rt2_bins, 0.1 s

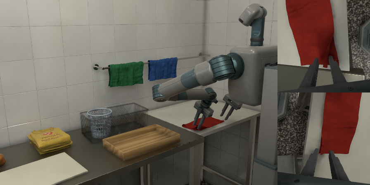R 452 -253 46, 44 5 -90, 89 10 44, 33. L 457 15 34, 37 4 -93, -92 -10 -37, 32. Base. Camera -841 1286 710, 83 -51 -24, -53 -85 -2

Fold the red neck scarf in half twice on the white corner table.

0 129 128 135 127 134 128 187 128 128 128 127 138 128 192 128 128 128
